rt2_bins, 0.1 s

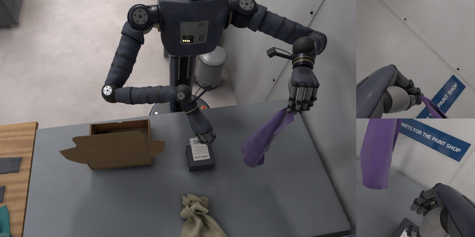R 531 15 204, 17 35 -92, 94 23 27, 26, tips 15 26 124, 21 67 125, 4 67 125, -13 68 121, -28 70 109. L 624 211 528, 72 -21 -66, -57 37 -73, 0, tips 12 -46 125, 22 -50 126, 4 -49 126, -12 -47 121, -28 -49 109. Base. Camera 986 -212 1196, -49 9 -87, 14 99 3

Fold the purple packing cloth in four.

0 128 128 128 136 134 126 186 128 128 128 128 128 128 128 128 128 128 128 128 128 128 128 129 126 127 129 130 118 255 128 128 128 128 128 128 128 128 128 128 128 128 128 128 128 128 128 128
